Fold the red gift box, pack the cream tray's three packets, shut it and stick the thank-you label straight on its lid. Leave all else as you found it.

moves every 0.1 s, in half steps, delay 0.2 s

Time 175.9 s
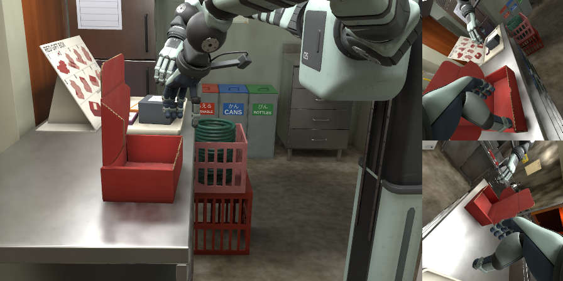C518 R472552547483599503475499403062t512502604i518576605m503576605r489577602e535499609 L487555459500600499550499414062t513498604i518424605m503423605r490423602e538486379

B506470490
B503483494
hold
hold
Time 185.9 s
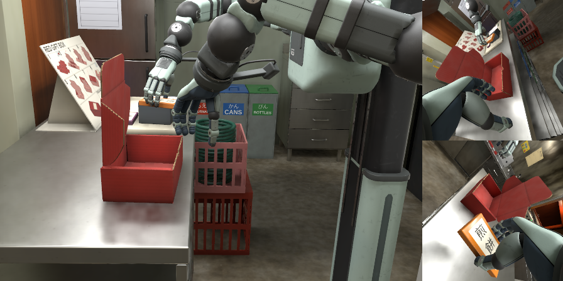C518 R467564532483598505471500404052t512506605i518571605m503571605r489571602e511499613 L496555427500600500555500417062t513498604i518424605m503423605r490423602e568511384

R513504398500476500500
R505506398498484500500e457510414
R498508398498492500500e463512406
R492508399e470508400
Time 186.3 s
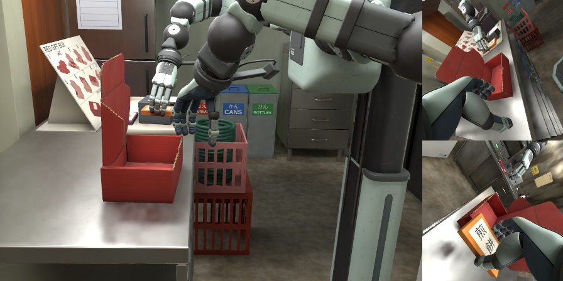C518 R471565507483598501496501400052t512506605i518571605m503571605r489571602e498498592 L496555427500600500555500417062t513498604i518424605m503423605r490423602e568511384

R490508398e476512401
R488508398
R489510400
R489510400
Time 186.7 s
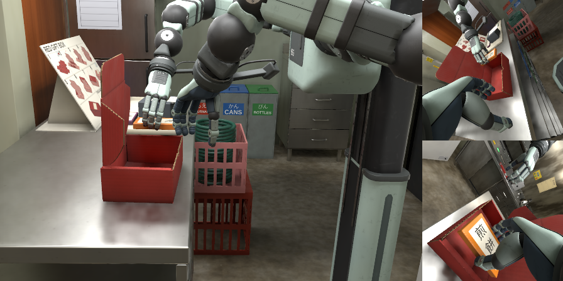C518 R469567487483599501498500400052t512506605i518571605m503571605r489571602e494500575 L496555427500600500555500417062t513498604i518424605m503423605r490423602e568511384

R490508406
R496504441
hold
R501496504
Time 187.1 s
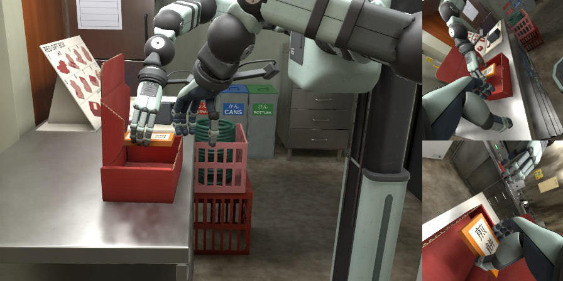C518 R466570465483599501498500400052t512506605i518571605m503571605r489571602e494502552 L496555427500600500555500417062t513498604i518424605m503423605r490423602e568511384

hold
hold
hold
R502500501
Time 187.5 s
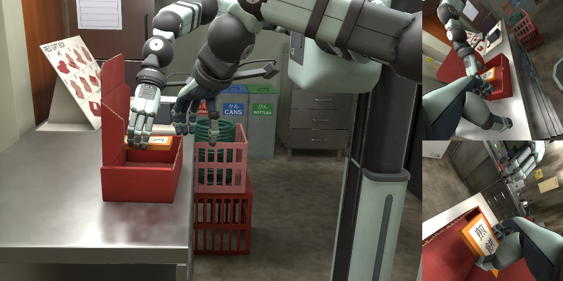C518 R466570462483599500497500400052t512506605i518571605m503571605r489571602e494502550 L496555428500600500555500417062t513498604i518424605m503423605r490423602e568511384

R501500504t501521498m501494500r499497500
hold
hold
R503498503
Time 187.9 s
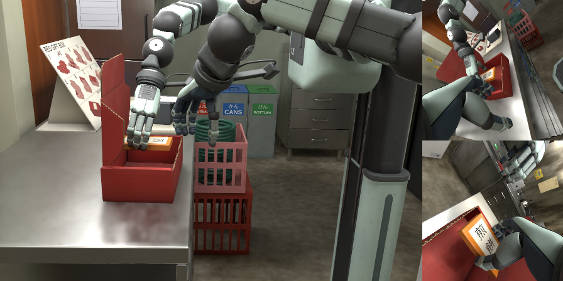C518 R466570462483599500497500400052t512506605i518571605m503571605r489571602e494502550 L496555427500600500555500417062t513498604i518424605m503423605r490423602e568511384

hold
R500516502e500516498
R498548500e500538490
R498570500e501550485
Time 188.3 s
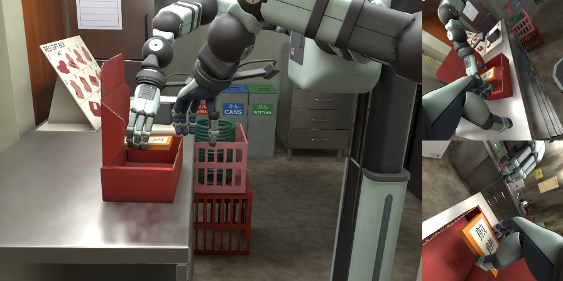C518 R466570462483599500497500400052t512506605i518571605m504571605r488571602e494503550 L496555427500600500555500417062t513498604i518424605m503423605r490423602e568511384

R498576500500498502500e505550485
R498568500
R500550500
R502536501
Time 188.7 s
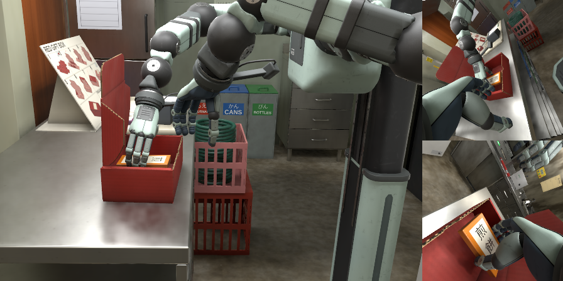C518 R465583462483598501498500400052t512506605i518571605m504571605r488571602e494511548 L496555427500600500555500417062t513498604i518424605m503423605r490423602e568511384

R503530503
R502520501t501511500i500494500m500497500r500498500
Rt500501500i500499500m500499500r500499500
R503502503t500499500i500501500m500501500r500501500
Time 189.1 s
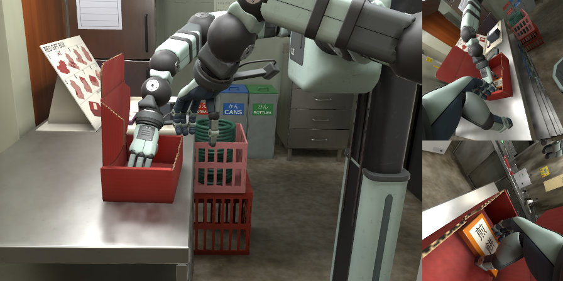C518 R465593462482598500498500400052t512506605i518571605m504571605r488571602e495517546 L496555427500600500555500417062t513498604i518424605m503423605r490423602e568511384

Ri500501500
Ri500502500m500502500r500502500
Rt499500500i500502500m500502500r500502500
Rt500496500i500507500m500505500r500506500
Rt500495500i500509500m500506500r501506500
Ri500509500r501505500
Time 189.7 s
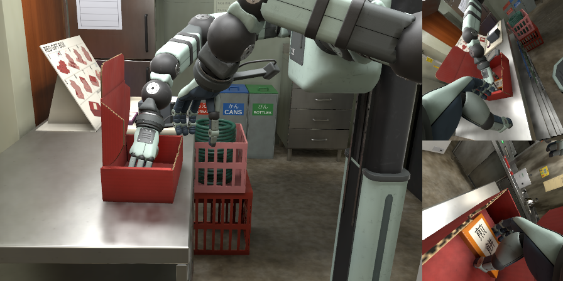C518 R465594462482598500498500400057t512503604i518572605m504573606r488573602e495517546 L496555427500600500555500417062t513498604i518424605m503423605r490423602e568511384

Rt501499500i501507500m500502500
hold
Rt500502500
Rt500501500
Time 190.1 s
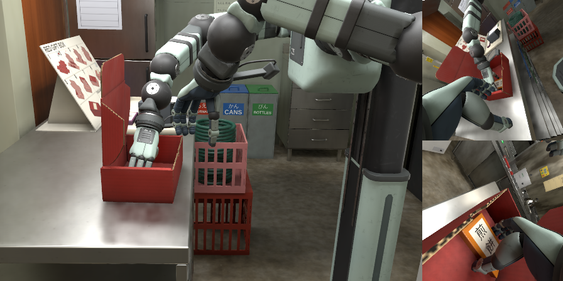C518 R465594462482598500498500400069t512499604i517581605m503579606r489579602e495517546 L496555427500600500555500417062t513498604i518424605m503423605r490423602e568511384

Ri500500499
Ri500499500
R502482501i500498500
R503450503i501497500
R505418503i500497500
R511398504e493444516 L503498503
R513402522t500503500i500497500m500497500r500497500
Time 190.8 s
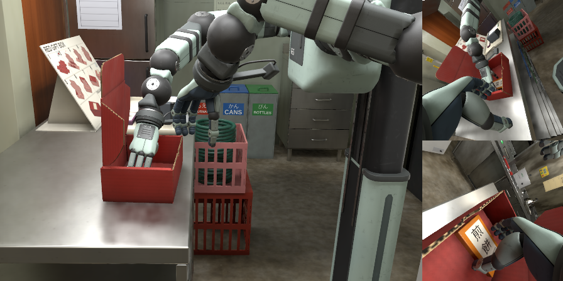C518 R465590462482598500498500400067t513500604i518580605m503579606r489579602e495514547 L496555427500600500555500417062t513498604i518424605m503423605r490423602e568511384

R516418550t500505500i500494500m500495500r500496500
R517442578t500505500i500494500r500496500
R515470599t500505500i500495500m500495500r500495500
R515490607m500499499e504496602
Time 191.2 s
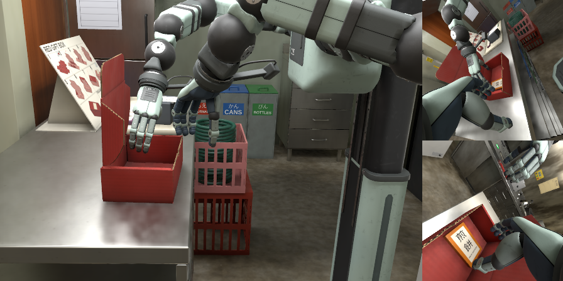C518 R467568469482598500498500400059t513503605i518575605m503575606r489576602e493500560 L496555427500600500555500417062t513498604i518424605m503423605r490423602e568511384

R516496609t500510500i500494500m500497499e510506604
R514496610500502498500t500501500i500499500m500499500
R511494608500504498500
R505496608502508500500
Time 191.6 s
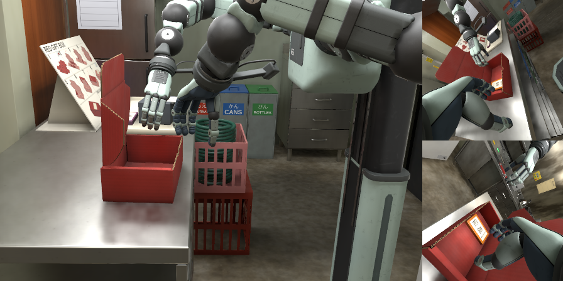C518 R470566489482598500498500400051t513508605i518571605m504572605r489572602e494499578 L496555428500600500555500417062t513498604i518424605m503423605r490423602e568511384

R497498608502516500500
R485498602500526498500i500501500e542504581
R475498594500534498500e538510565
R471498585500538500500e535508553
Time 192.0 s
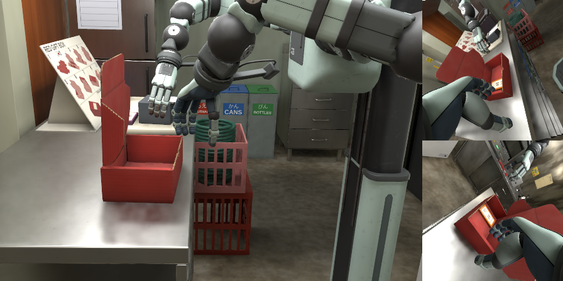C518 R470565512482598502491500400051t513508605i518571605m504572605r489572602e502498599 L496555427500600500555500417062t513498604i518424605m503423605r490423602e568511384

R469500577500538500500e530504540
R468500573500538500500e526502531
R468500571502538500500e523502527
R468500571502538500500
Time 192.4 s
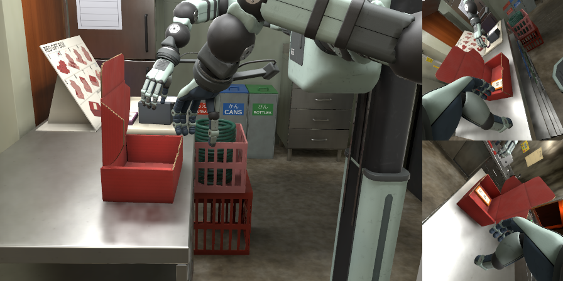C518 R464565531484598506465500406051t513507605i518571605m504572605r489572602e510500611 L496555427500600500555500417062t513498604i518424605m503423605r490423602e568511384

R468500571500538500500
R466498574500538502500
R466498574500538502500
R468500571500538500500
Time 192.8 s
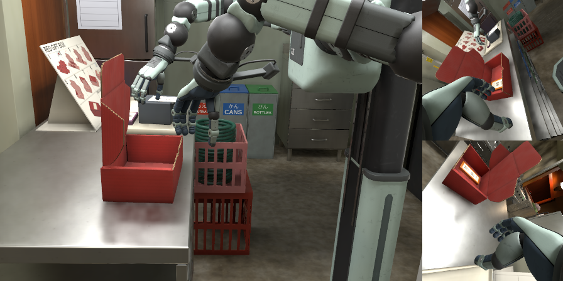C518 R456565547487599511439500420051t513507605i518571605m504572605r489572602e515500617 L496555427500600500555500417062t513498604i518424605m503423605r490423602e568511384

R468500571500538500500
R468500573500540500500e508508508
R468500571500538500500
R468500571500538500500
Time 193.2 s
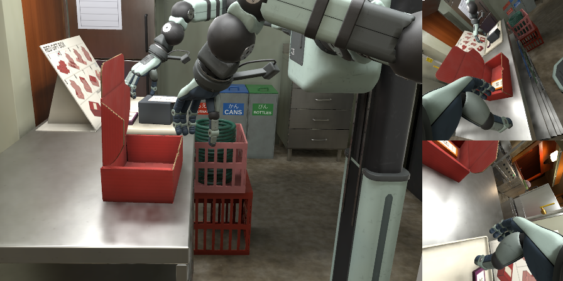C518 R449565563490598514419500441051t513507605i518571605m504572605r489572602e518500620 L496555428500600500555500417062t513498604i518424605m503423605r490423602e568511384

R468498571500538502500
R468498571502538501500
R468500573502538500500
R469514569500536500500
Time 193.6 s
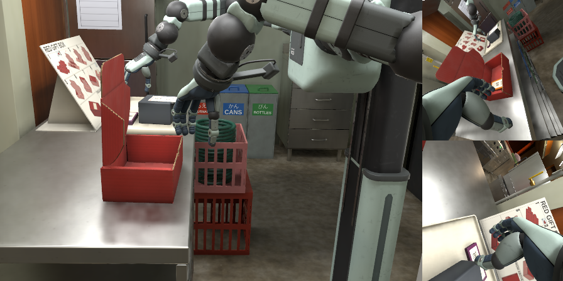C518 R441565579494599516406500467051t513507605i518571605m504572605r489572602e519500621 L496555428500600500555500417062t513498604i518424605m503423605r490423602e568511384

R472534562500534502500
R478558546500524502500
R490576525500512500500e483538490
R500566508500504500500e490538494
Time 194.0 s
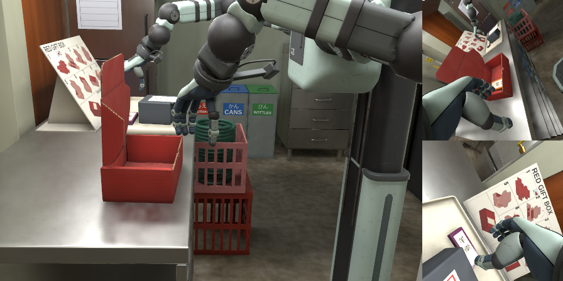C518 R434571595499598518400500497052t513507605i518571605m504572605r489572602e516503618 L496555428500600500555500417062t513498604i518424605m503423605r490423602e568511384

R502532501
hold
Rt502497500
Rt503497500
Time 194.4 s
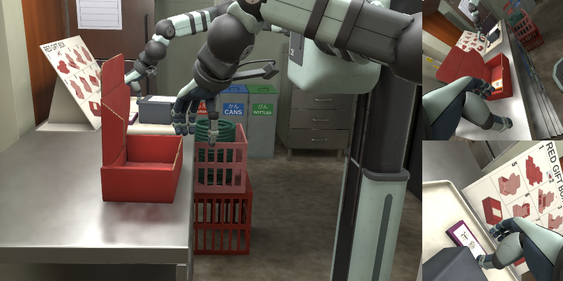C518 R432580597500598517400500500049t511509604i518571605m504572605r489572602e515507617 L496555427500600500556500417062t513498604i518424605m503423605r490423602e568511384

R506508509t502501500i500499500r500498500
R506506523t503500500i500498500m500498500
R503508532
R501512531t500498500
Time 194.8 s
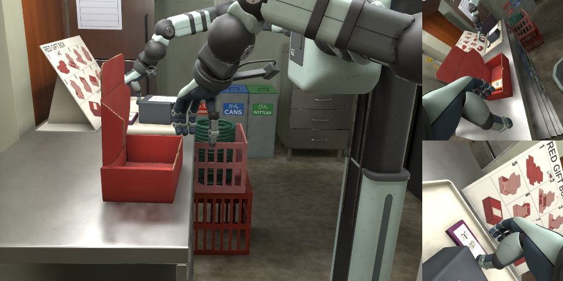C518 R432580597501598517400501500048t512510604i518571605m504572605r489571602e515507617 L496555427500600500555500417062t513498604i518424605m503423605r490423602e568511384

R501520520t500498500
R502532508t499499500
R500536500
R500530500
